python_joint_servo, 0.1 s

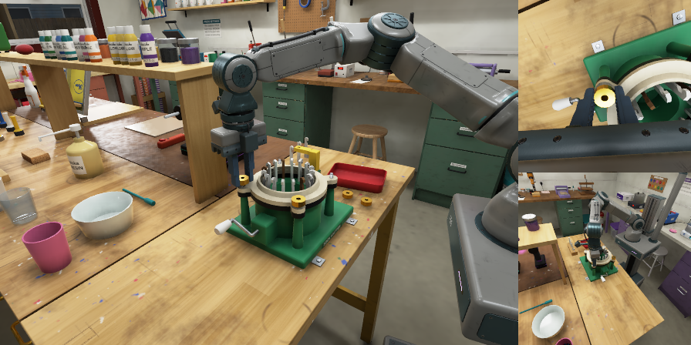R joints 29 61 78 87 -60 81 -101, 613 121 1002, 0 0 -100, -46 -89 0, 26. Torso joints 532. Camera 316 643 1312, 39 -80 -44, -91 -42 -4
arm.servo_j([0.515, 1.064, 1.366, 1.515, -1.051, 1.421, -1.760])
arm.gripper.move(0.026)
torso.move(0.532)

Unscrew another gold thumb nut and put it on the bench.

arm.servo_j([0.529, 1.113, 1.442, 1.515, -1.109, 1.479, -2.265])
arm.gripper.move(0.000)
